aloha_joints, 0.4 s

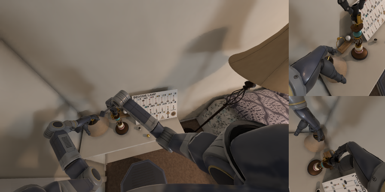R joints -23 32 -19 83 7 -76 5, 491 108 328, 0 0 -100, 79 61 0, 14, tips 14 31 125, 24 60 125, 7 60 125, -10 43 56, -22 42 51. L joints 15 14 17 83 33 -85 -54, 462 280 223, -9 -19 -98, -90 43 0, 96, tips 14 10 124, 24 -103 125, 6 -104 125, -10 -40 66, -22 -39 60. Torso joints 786. Base. Camera 108 -16 902, 62 -15 -77, -23 -97 0
[0.269, 0.242, 0.303, 1.452, 0.574, -1.480, -0.934, 1.00, 0.014, 0.010, 0.124, 0.024, -0.103, 0.125, 0.006, -0.104, 0.125, -0.010, -0.040, 0.066, -0.022, -0.039, 0.060, -0.397, 0.560, -0.330, 1.441, 0.129, -1.325, 0.095, 0.15, 0.014, 0.031, 0.125, 0.024, 0.060, 0.125, 0.007, 0.060, 0.125, -0.010, 0.043, 0.056, -0.022, 0.042, 0.051, 0.786, 0.000, 0.000, 0.000]

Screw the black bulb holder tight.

[0.269, 0.243, 0.303, 1.451, 0.573, -1.480, -0.934, 1.00, 0.015, 0.009, 0.125, 0.024, -0.103, 0.125, 0.006, -0.104, 0.126, -0.010, -0.040, 0.065, -0.021, -0.039, 0.059, -0.606, 0.626, -0.308, 1.337, -0.327, -1.537, 0.877, 0.00, 0.017, 0.043, 0.121, 0.023, 0.055, 0.124, 0.006, 0.055, 0.123, -0.010, 0.043, 0.056, -0.021, 0.041, 0.051, 0.786, 0.000, 0.000, 0.000]
